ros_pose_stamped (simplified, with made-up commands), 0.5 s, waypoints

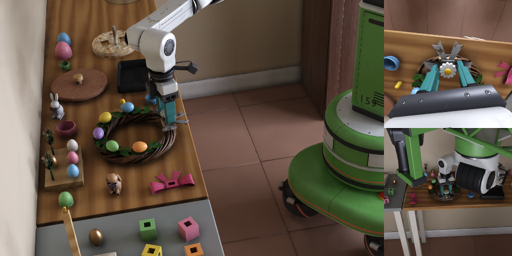R 776 -219 71, 1 0 -100, 36 93 0, 45. Base. Camera 1746 916 1117, -55 -59 -60, -69 72 -7
pose: {position: {x: 0.7759, y: -0.2190, z: 0.0713}, orientation: {x: 0.181, y: 0.984, z: 0.001, w: 0.003}}
gripper: {position: 0.0452}
base: {forward: 0.0000, left: 0.0000, turn_left: 0.000}

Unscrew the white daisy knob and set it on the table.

pose: {position: {x: 0.7751, y: -0.2188, z: 0.0720}, orientation: {x: 0.665, y: 0.746, z: 0.001, w: 0.001}}
base: {forward: -0.0001, left: 0.0000, turn_left: 0.000}
